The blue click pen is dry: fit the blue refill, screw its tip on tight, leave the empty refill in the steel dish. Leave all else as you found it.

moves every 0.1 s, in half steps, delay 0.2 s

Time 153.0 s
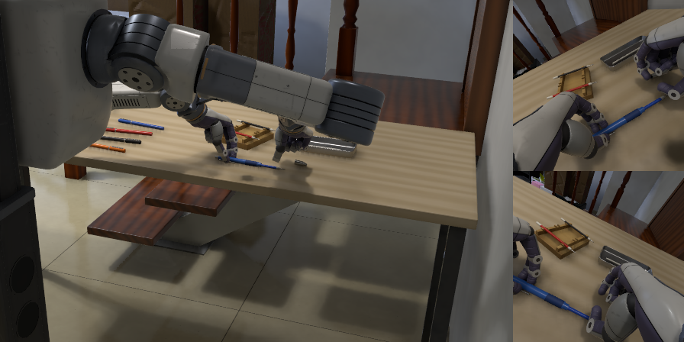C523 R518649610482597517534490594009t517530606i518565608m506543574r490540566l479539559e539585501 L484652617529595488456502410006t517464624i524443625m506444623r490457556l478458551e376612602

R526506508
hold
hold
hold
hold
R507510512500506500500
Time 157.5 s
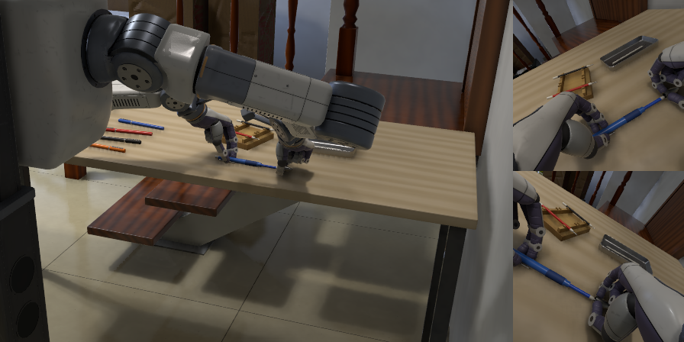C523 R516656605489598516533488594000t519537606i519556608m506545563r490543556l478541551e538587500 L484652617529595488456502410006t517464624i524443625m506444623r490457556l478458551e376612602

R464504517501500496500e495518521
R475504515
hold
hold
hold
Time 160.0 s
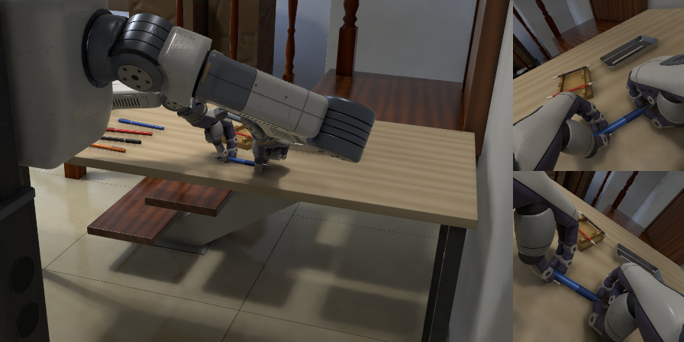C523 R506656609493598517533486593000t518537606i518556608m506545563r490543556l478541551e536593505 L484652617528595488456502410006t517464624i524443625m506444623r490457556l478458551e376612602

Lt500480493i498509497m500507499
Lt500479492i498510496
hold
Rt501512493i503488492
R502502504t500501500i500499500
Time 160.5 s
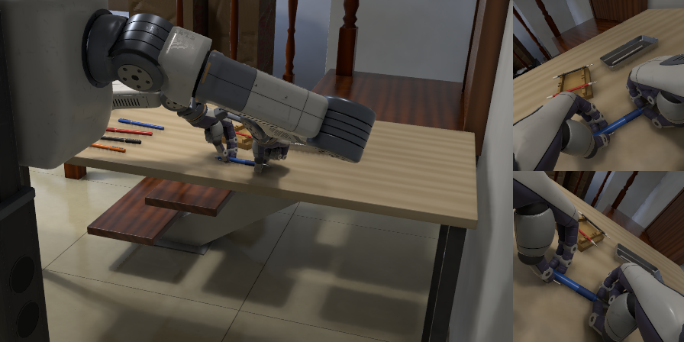C523 R506656609493598517533486593000t518537606i518556608m506545563r490543556l478541551e536593505 L484652617528595488456502410006t517464624i524443625m506443623r490457556l478458551e376612602

R505504503t500498500i500502500 Lt500478491m499508498
Rt501496500i500504500
Rt500494500i499507499m500499503r500499502l500499502
Rt500494501m500499506r500497503l501497503 Lt500477491i498511496
R502492504500500500500t500498500i500503499m500500507r500498506l500498505 Lt501476491m499509498
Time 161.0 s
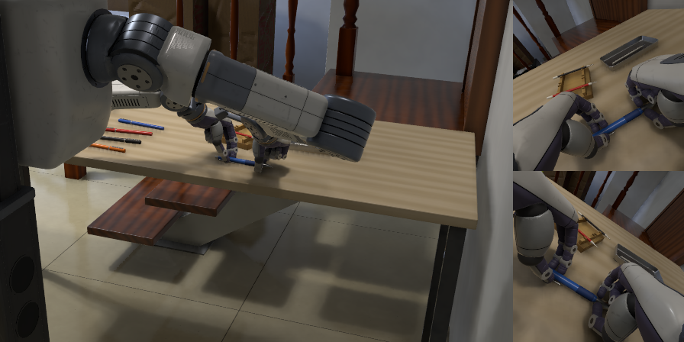C523 R506656609493598517533486594004t518533606i518560608m506545563r490543556l478541551e537593505 L484652617529595488456502410006t517464624i524443625m506443622r490457556l478458551e376612602

R501472503503502499500m500500506r500499504 Lt501475490
R494464501508504498500t500501500i500499500m500500505l500500502 Li497511496
R484472499519506496500m500500504r500500502l501500502 L494544501t501476491
R481484496524506497500r500500502
R482492498521506497500r500500502l501500502
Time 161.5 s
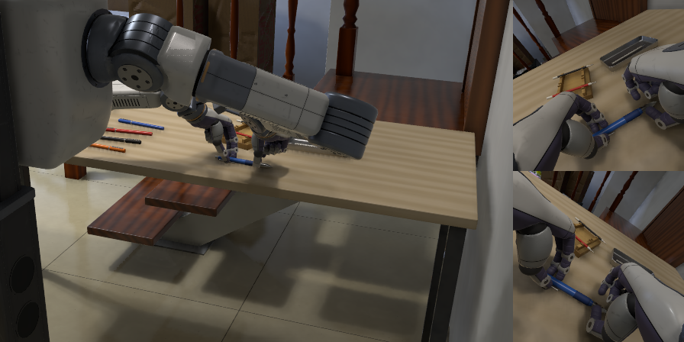C523 R504650609495597522534481592008t518530606i518564608m506544572r490540562l478539556e537591503 L484652617529595488456502410006t517464624i524443625m506443623r490457556l478458551e376612602

R490496500513504499500r500500502l500500502
Rr500500502
R502504504r500500502 Lt501478491i498510496m500508498
hold
hold
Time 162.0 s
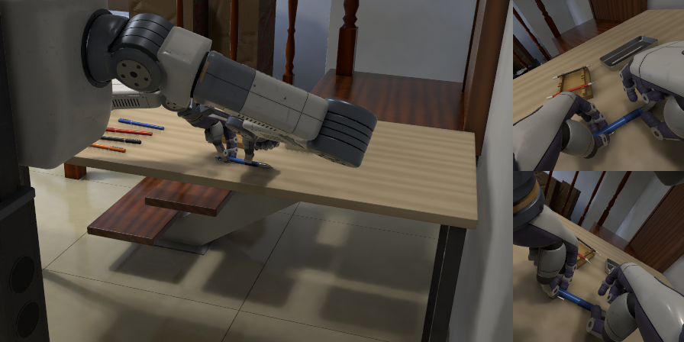C523 R501647608498594535537469587008t518530606i518564608m506544574r490540566l478539559e536593500 L484652617529595488456502410006t517464624i523443625m506443623r490457556l478458551e376612602

Rt510508508i503492502m499497492r500498493l501499495
Ri504488493 Lt500476491i498511496
Rt509506507i503488492m499497492r500498494 Lm499509498
Rt508500505i500488491
Rt507497504i499490490
Rt507496504i499491490 Lm499508498
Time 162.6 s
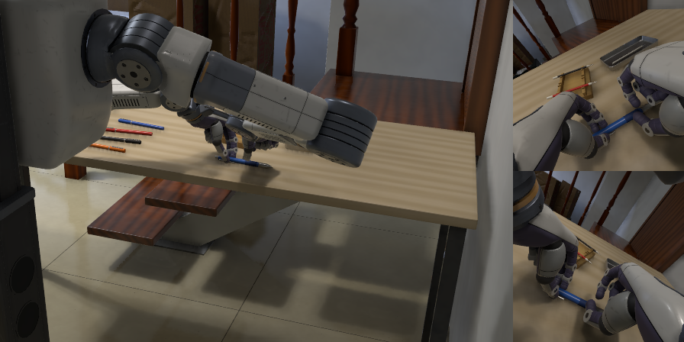C523 R501647608498594535537469587000t528537615i522551601m505540565r490538559l479538554e536593500 L484652617529595488456502410006t517464624i524443625m506443623r490457556l478458551e376612602

Rt507496503i499492489
Rt507496502i499493489 Lt500477491
Rt507497501i499494488
Rt507497501i499495489
Rt507497500i500498490
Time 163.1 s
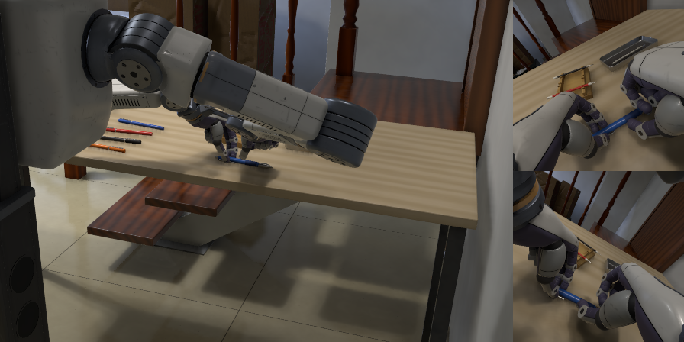C523 R501647608498594535537469587000t540531621i520537585m505540564r490538559l479538554e536593500 L484652617529595488456502410006t517464624i524443625m506443623r490457556l478458551e376612602

Rt504497500i500500493
Rt498481501i501502495
Rt510498498i501503496
Rt509522494i500503496
Rt507538489i500503496
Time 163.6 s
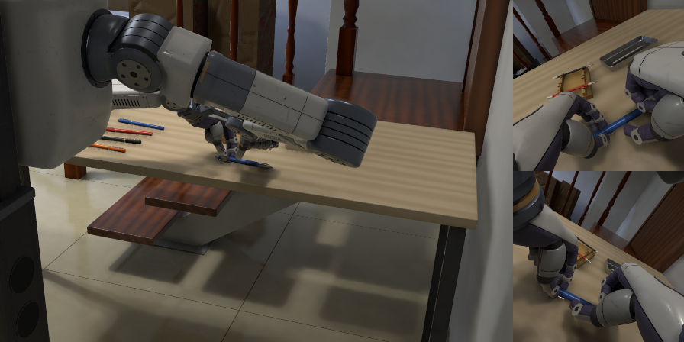C523 R501647608498594535537469588003t546519622i520535571m505540564r490538559l479538554e536593500 L484652617529595488456502410006t517464624i524443625m506443623r490457556l478458551e376612602

Rt500540483i500503496
Rt495536480i501503497
Rt494525482i501503497
Rt494516485i500502498
Rt495509489
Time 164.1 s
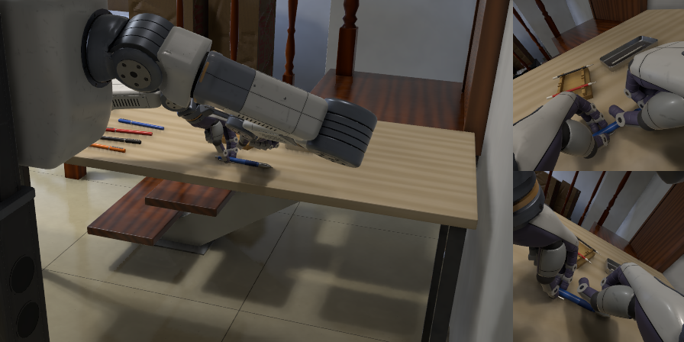C523 R501647608498594535537469587000t553570601i521540565m505540564r490538559l479538554e536593500 L484652617529595488456502410006t517464624i524443625m506443623r490457556l478458551e376612602

Rt495506491
Rt495504493
Rt497502495
hold
R502508504t499500499
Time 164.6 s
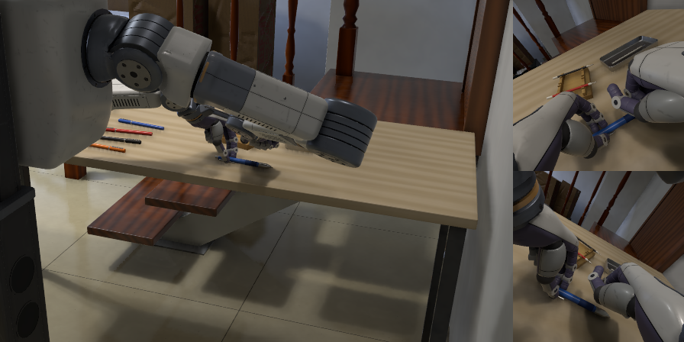C523 R501647608498594535537469588000t545583585i520542563m505540564r490538559l479538554e536593500 L484652617529595488456502410006t517464624i524443625m506443623r490457556l478458551e376612602

R501526506
R499546504t498500500
R499552504t498500501
R501546506
R501542506t498500501
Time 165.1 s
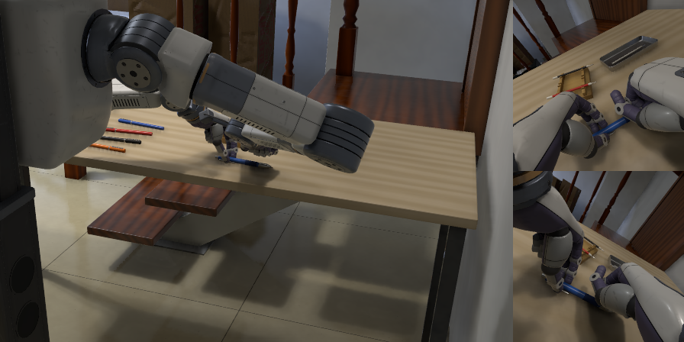C523 R500653608497594534537469588000t543583584i520542563m505540564r490538559l479538554e535596501 L484652617529595488456502410006t517464624i524443625m506443623r490457556l478458551e376612602

R503536507
R508524517
R513520531
R516520540m501500502e496510527
R517516538m501501505 L496546502
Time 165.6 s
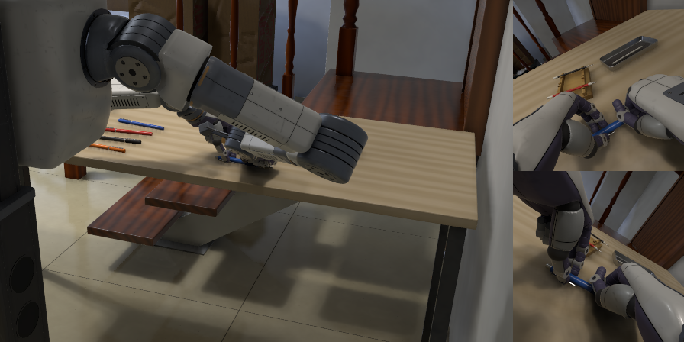C523 R501659611498593535537468587000t542582586i520542563m505540562r490538559l479538554e533601503 L484652617529595489456502410006t517464624i524442625m506443623r490457556l478458551e376612602

R512504525m500501508
R506492509m500501510 Lt500478491i498510496
R496492478m499500508
R486498454m499500499
R487516462m500499494 L494546501t501477491i498511496
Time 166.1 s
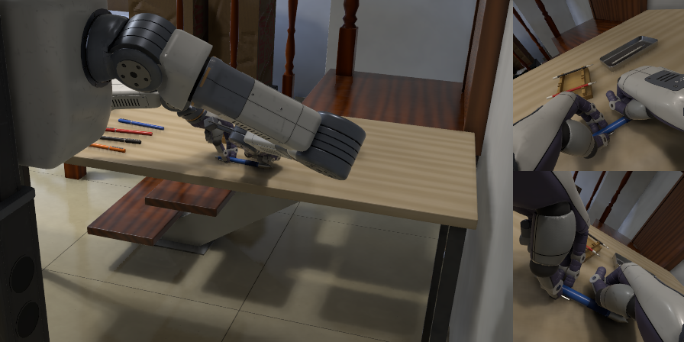C523 R502657615498594534537469588000t542582586i520542564m506541570r490538559l479538554e533601506 L484652617529595488456502410006t517464624i523443625m506443623r490457556l478458551e376612602

R498526492 Lt501475490i498512496m500509498
R509524518m500500496
R513520531m500500497
R517520538
R517516538m500499502 Lt500477491i498511496
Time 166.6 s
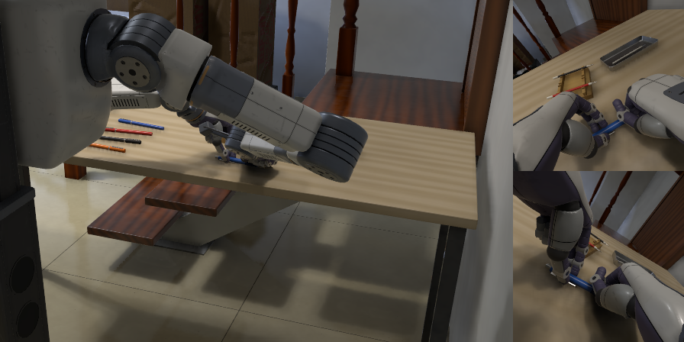C523 R501659611498594535537468587000t542582586i520542564m505541561r490538559l479538554e533601503 L484652617529595489456502410006t518464624i524442625m507443623r490457556l478458551e376612602

R514504526m500499506
R507490514m500499509
R505486506m500500510 Lt500478492m499508498
R504488505m500501502
Rm500501496 Lt500479492i498510496
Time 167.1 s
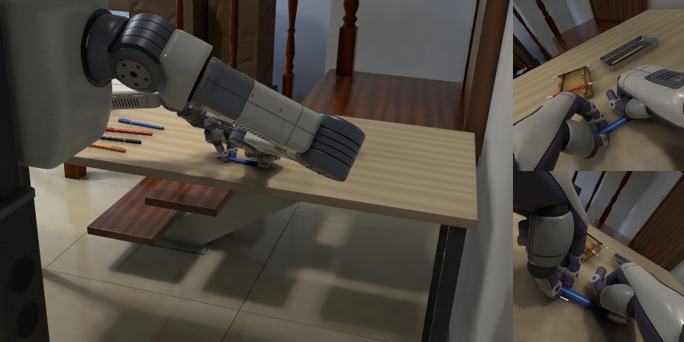C523 R503657616498594534537469588000t542582586i520542564m505539567r490537558l479538554e533602506 L484652617529595488456502410006t518464624i524442625m507443623r490457556l478458551e376612602

Rm500501494
Rm500500496
hold
R503506499 Lt500478491i498511496
R494510477500504500500e505492486
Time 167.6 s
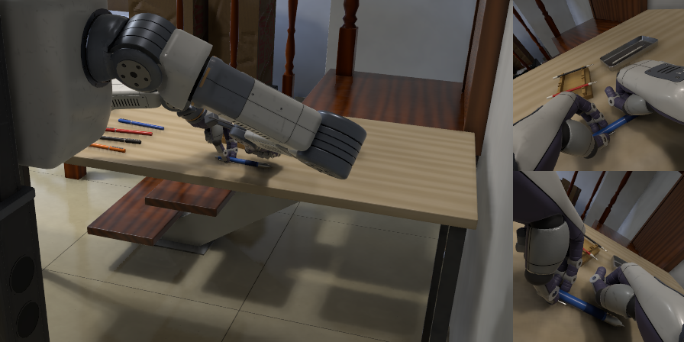C523 R503656616498594535537469587000t542582586i520542564m505540564r490537558l479538554e533601506 L484652617529595488456502410006t518464624i524443625m506443623r490457556l478458551e376612602

R486514454500508500500
R489524463
R498532492 Lt500476491i497511496
R509526518 Lm499509498
R513520531496500502500
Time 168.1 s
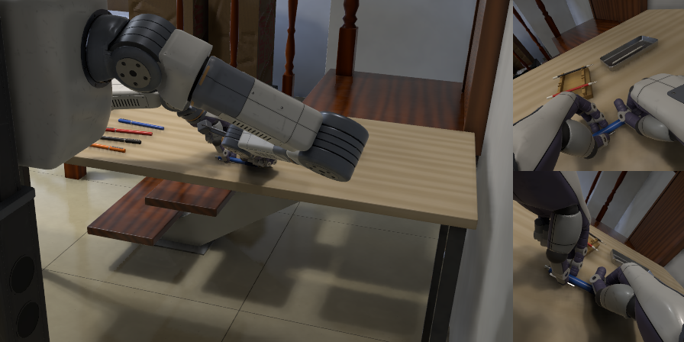C523 R500658609499593536540467586000t542582586i520542564m505540563r490537559l479538554e533601502 L484652617529595488456502410006t518464624i524443625m506443622r490457556l478458551e376612602

R517520538m500500503
R517516538m500500505 L496548502t500477491m499509498
R514504526m500500508
R507492507m500500509 Lt500478491i498511496m500508498
R495492479m499501507
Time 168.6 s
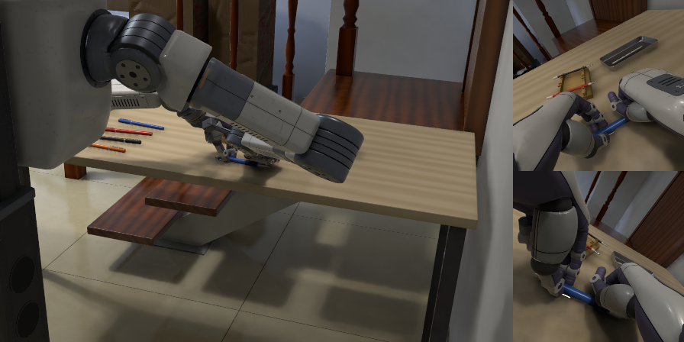C523 R503659615499594535540469586000t542582586i520542564m506540562r490537558l479538554e532602506 L484652617529595488456502410006t517464624i524442625m506443623r490457556l478458551e376612602

R484500455m500500498
R486518464m500500495 L496546502
R498528492m500500494
R509524518m500500497
R514520529m500499498
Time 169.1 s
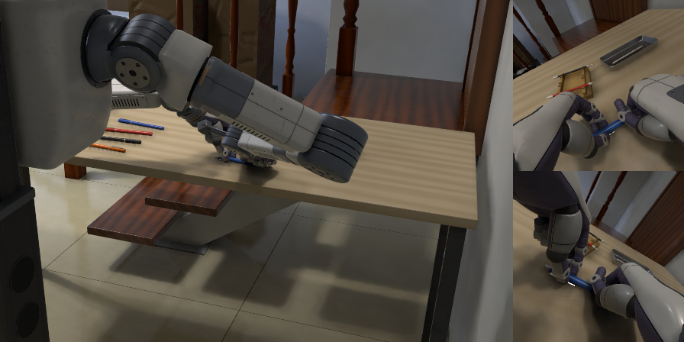C523 R500658609499594535540468586000t542582586i520542564m505541565r490537559l479538554e533601502 L484652617529595488456502410006t518464624i524442625m507443622r490457556l478458551e376612602

R517520538m501499500
R519516540m501499502e496508527
R515504527m501500506e502498518
R508492510m500500509e505490503
R493492478m499502509e507484483
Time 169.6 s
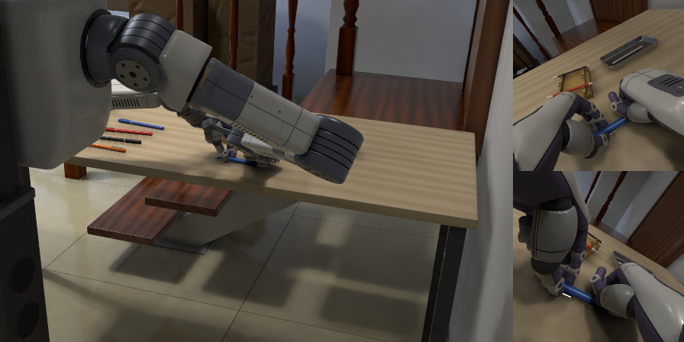C523 R503659616499594534540469586000t542582586i520542564m506539562r490537558l479538554e533602507 L484652617529595488456502410006t518464624i524442625m507443622r490457556l478458551e376612602

R483498454m499501501
R487516462m499500496
R500528493
R509526518m500500497
R513520531m501500498
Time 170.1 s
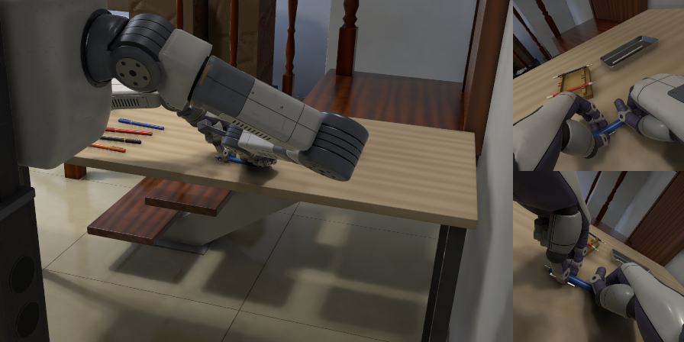C523 R500658609499594535540468586000t542582586i520542564m505540565r490537559l479538554e533600502 L484652617529595488456502410006t518464624i524442625m507443622r490457556l478458551e376612602

R517520538m501500499
R519516540m501500501
R514504526m500499505
R506492509m499500509
R495490479m499500510
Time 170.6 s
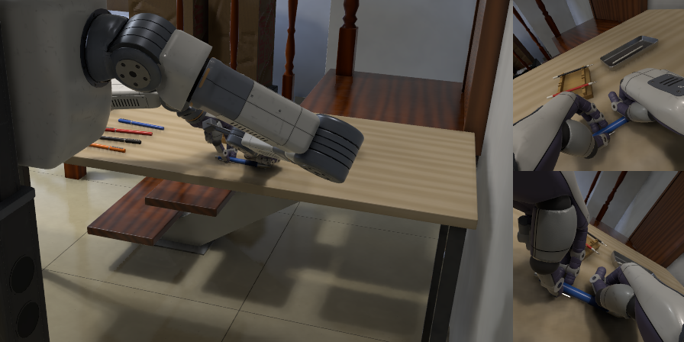C523 R503659615499594534540469586000t542582586i520542564m506540562r490537558l479538554e532602506 L484652617529595488456502410006t518464624i524442625m507443622r490457556l478458551e376612602

R484498455m499501502
R488518465m500500496
R498528492
R508524517m500500497
R513520531m500500497e498508521
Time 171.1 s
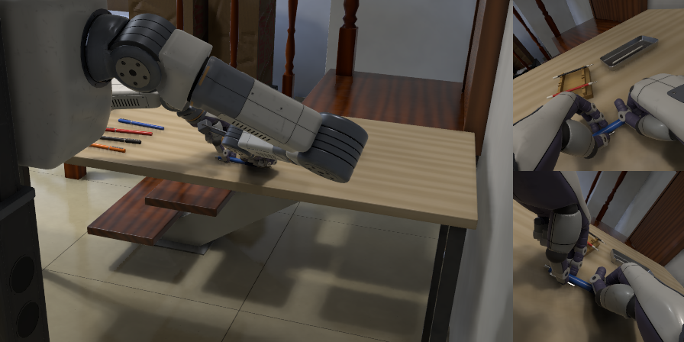C523 R500658609499594535540468586000t542582586i520542564m505540565r490537559l479538554e533601502 L484652617529595488456502410006t518464624i524442625m507443622r490457556l478458551e376612602

R517520538m501500498
R518516541m501500502
R514504529m501500506
R507490514m500500510
R505486506m499500510
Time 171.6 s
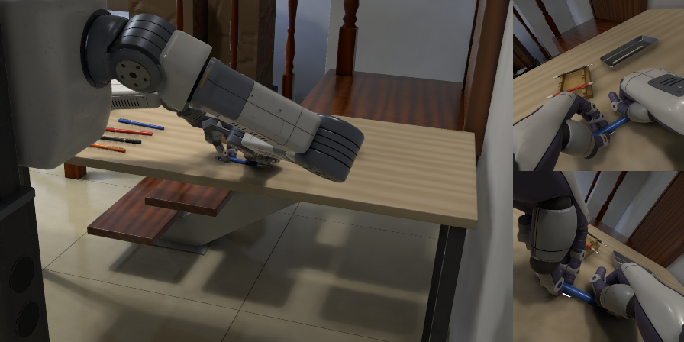C523 R503659615499594535540469586000t542582586i520542564m506540560r490537558l479538554e533602506 L484652617529595488456502410006t518464624i524442625m507443622r490457556l478458551e376612602

R504490505m499500501 Lt500477491m499508498
R504498505m500500496
R504502505m500500494
hold
hold
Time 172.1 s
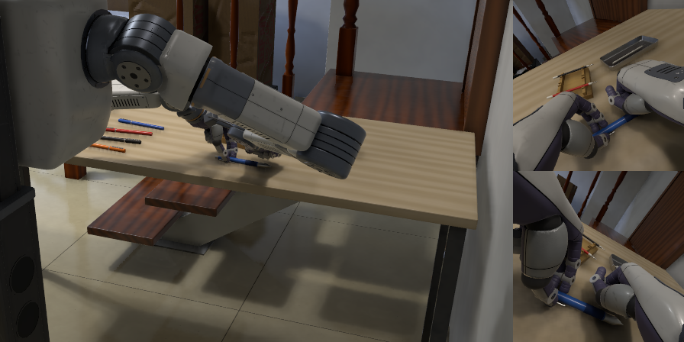C523 R503656616499594534540469586000t542582586i520542564m506540566r490537558l479538554e533601507 L484652617529595488456502410006t518464624i524442625m507443622r490457556l478458551e376612602

R498510484507500497500
R493514468513500495500
R493528471513498495500
R498538484509498497500
R501546496
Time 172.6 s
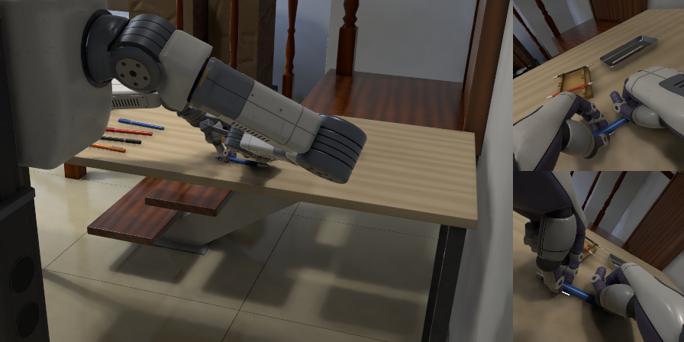C523 R502658611502591541539461584000t542582586i520542564m505540564r490537558l479538554e533602501 L484652617529595488456502410006t518464624i524442625m507443622r490457556l478458551e376612602

R501554498
R501556498m500498501
R501556498m500496502
Rm500495502 L498548503
Rm500495501
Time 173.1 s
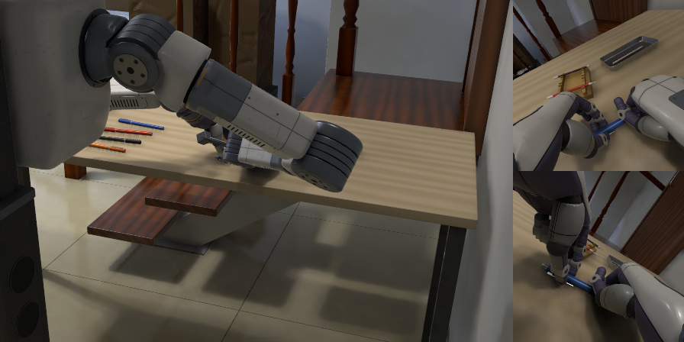C523 R502659611504589545537457582000t542582586i520542564m505542562r490537559l479538554e531604500 L484652617529595489456503410006t518463624i524442625m507443622r490457556l478458551e376612602

Rm501495501
R502562501492502509500m501495501
R503566502489502512500
R504568505489502512500
R504568508488500511500m499497505e494514513 L498550503
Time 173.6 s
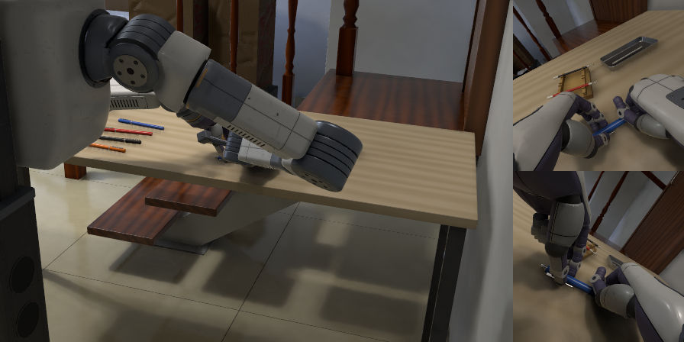C523 R502659612503590544538458583000t542582586i520542564m506540560r490537559l479538554e532604501 L484652617529595489456503410006t518463624i524442625m507443622r490457556l478458551e376612602

R506568509485500511500m499498508e496510517
R506568509481498514500m498500511
R506566509478498514500 Lt500477491i497513495m499510498
R506566509477498513500m499500511
R508566510477498513500m500500511
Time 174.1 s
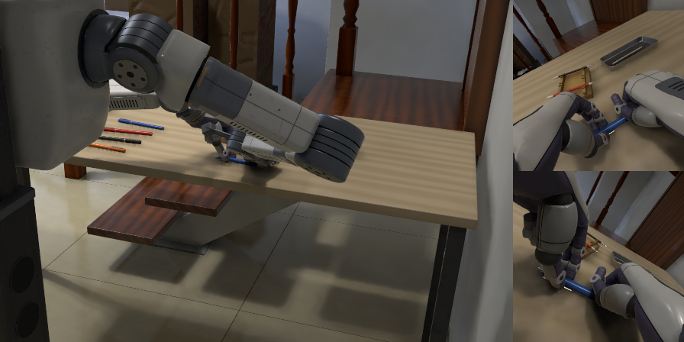C523 R502659613498594534538469587000t542582586i520542564m504539556r490537558l479538554e533601505 L484652616529595489456503410005t518462624i524441626m507442623r490457556l478458551e376612602

R508562510478498514500m501499511 L499552504
R507548507485498511500i501500500m502499511r499501502
R505528506i502499501m503499511r499501504
R507506507497500505500r499501505
R505486506503500502500m500500511r500500503
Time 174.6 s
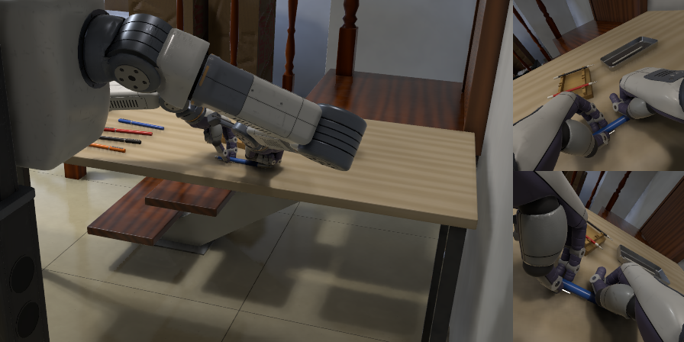C523 R503660613493597523538481590000t542582586i520542563m506538556r490538558l479538554e534598509 L484652617529595489456503410005t519462624i524441626m507442623r490457556l478458551e376612602

R502484497517502497500i501500500m498502509r500500499 L496550502
R497492486526504494500i500499500m498503503 L496548502
R494508484524504493500i500499500m499502497r500500498
R497518491519504494500e492514480 Lt499478491i498512496m499509498
R499532497511502498500m500500496
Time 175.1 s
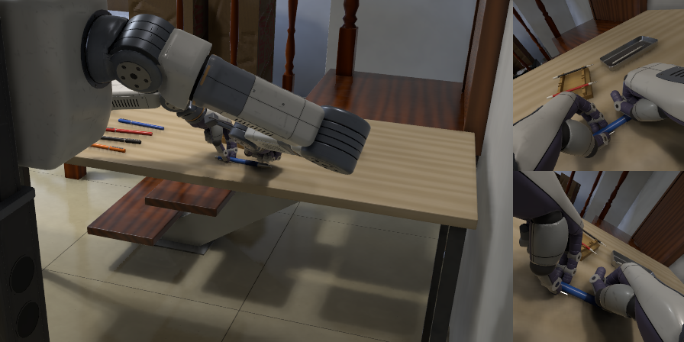C523 R502656611497594534539470587000t542582586i520542564m506540569r490538560l479538554e535598505 L484652617529595488456502410006t519463624i524442625m507443622r490457556l478458551e376612602

R500542500
R502546501
R500556500
R502562501m499498502 Lt499479492i498511496m499508498
R502566501m499496503
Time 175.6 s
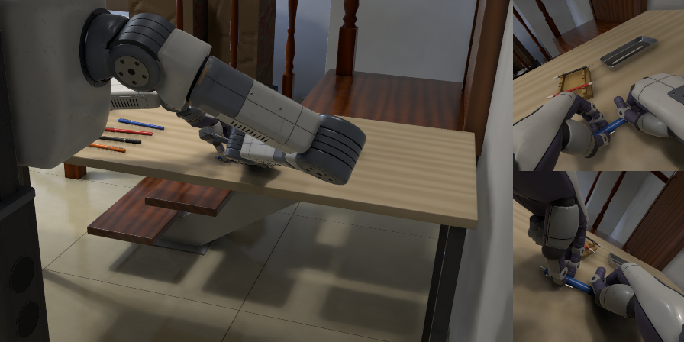C523 R502659611501590543539460583000t542582586i520542564m506542562r490538559l479538554e533601502 L484652617529595489456503410006t519463624i524442626m507443623r490457556l478458551e376612602

R504568505 L498550503
R505568511488500507500 L498552503t499480492
R507568512483500510500m501497506
R507568512479498513500m501499509
R505568511477496513500m501500511 Lt499479492
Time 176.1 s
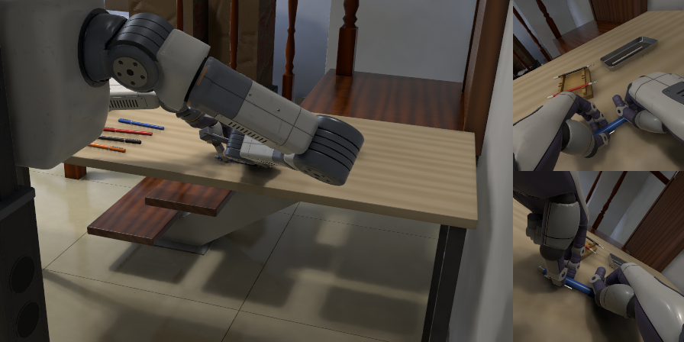C523 R502659612502591542538461584000t542582586i520542564m505540558r490538559l479538554e532602503 L484652616529595489456503410006t519462624i525441626m507442623r490457556l478458551e376612602

R505566511475496515500m501499511
R507566512475498515500m500499511 Lt499478491i497513495m499510498
R507564512477498513500m499499511r500499499
R504562508483498510500i501500500m498499511r501499501
Ri501500501m497499511r501498502
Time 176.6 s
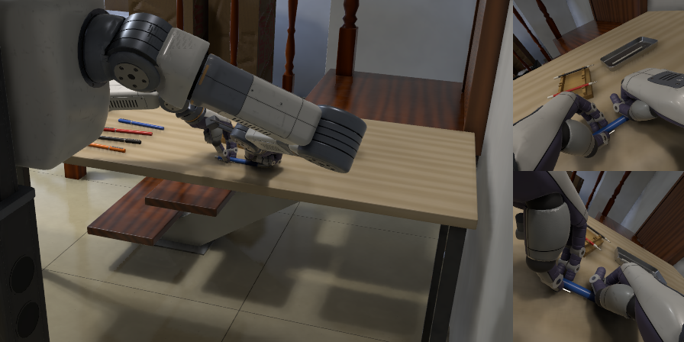C523 R503660613494597525538479590000t542582586i520542563m507539555r490538557l479538554e534598509 L484652616529595489456503410005t519462624i524441626m507442623r490457556l478458551e376612602

Ri502500502m497499511r501499505
Ri502500503r500499507
R503556502t499501499i502499503m499499511r499501508
R505542503m501499511r499502508
R507522505i501498503m503499511r499502508
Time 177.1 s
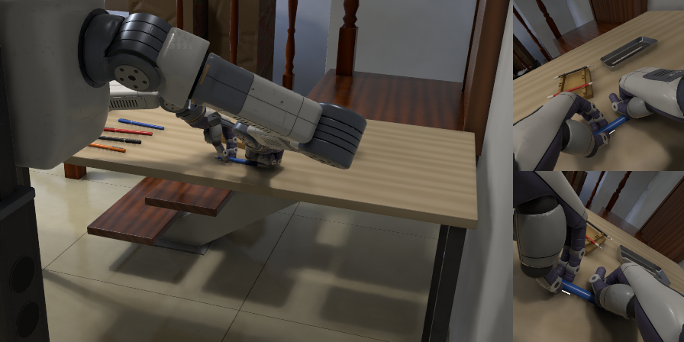C523 R503660614494597523538481590000t542582586i521543564m504539556r490536558l479538554e534598510 L484652616529595489456503410005t519462624i524441626m507442623r490457556l478458551e376612602

R507504507i500497502m504500511r499503506
R504486508499498504500i500499500m503501510r499502502 L498552503
R503474502506500502500i500500499m501504508r500500497
R501466496514502497500m499504501r501499495 L496550502t499476490i497513495m499509498
R500470490515502496500m498502496e507482478 L496548502
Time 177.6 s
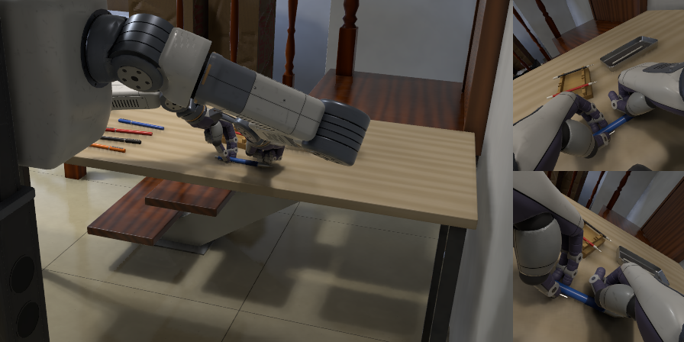C523 R503656614492597523538481590000t542582586i521542564m508539569r489539563l479538554e535595508 L484652617529595489456503410005t519463624i524442625m507443622r490457556l478458551e376612602

R500476493512502496500m498500495r500499497
R501490498m499499496 Lt499475490m499510498
R503500502503500499500
hold
Lm499509498
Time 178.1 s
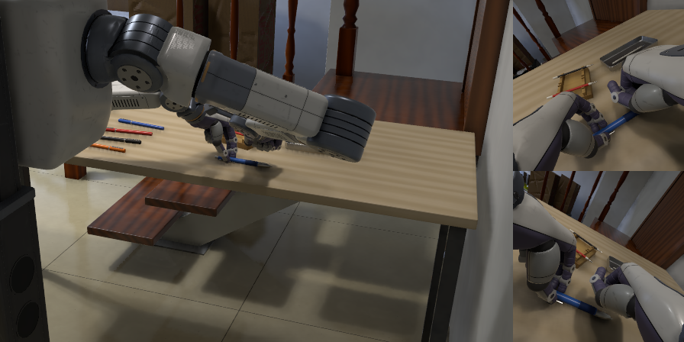C523 R502649611496595532539472588000t542582586i520543564m506540564r490538559l479538554e537593505 L484652617529595488456502410005t519463624i523442625m506443622r490457556l478458551e376612602

R504508505
Lt499476491i498512496
R504508505
R504510505
Lt499477491i499511496m499508498
Lt499478492
Lt499479492m500507499
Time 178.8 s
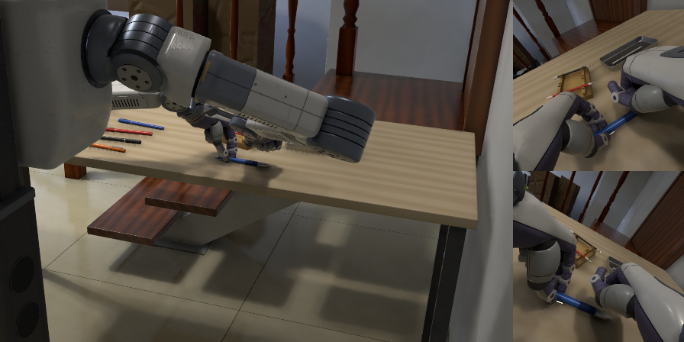C523 R502650612496594533539471588000t542582586i520543564m506540564r490538559l479538554e537593505 L484652617529595488456502410006t519464624i523442626m506443622r490457556l478458551e376612602

Li498510496
R508502503t495476515i501505531m501502509r500503507l500501504 L496540502t499489496i499505498m500504499e499502497
R514494500t481448522i497528543 L496526502t499500500i499500500m499500500e500486510
R524486497t476444517i497528537l500500503 L497516501t499502500i500498500m499498500e502478516
R532478493t481465505i495526515m500502503r500500502l500500501 L496508502t500504500i500496500m499496500e500478514
